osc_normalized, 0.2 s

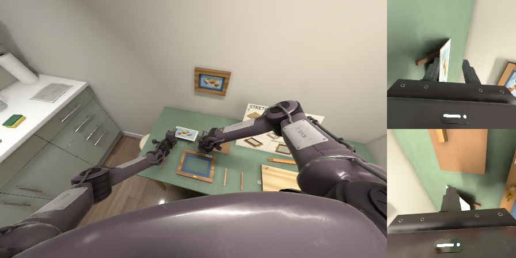R 554 -150 76, 63 -9 -77, -67 43 -60, 0. L 634 29 63, 80 -35 -49, 45 -19 87, 47. Base. Camera 128 -13 825, 56 -10 -82, -17 -99 0

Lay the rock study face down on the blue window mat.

[-0.036, -0.080, 0.037, 0.000, 0.000, 0.000, 0.99, 0.004, 0.000, -0.003, 0.000, 0.000, 0.000, 0.77, 0.000, 0.000, 0.000]
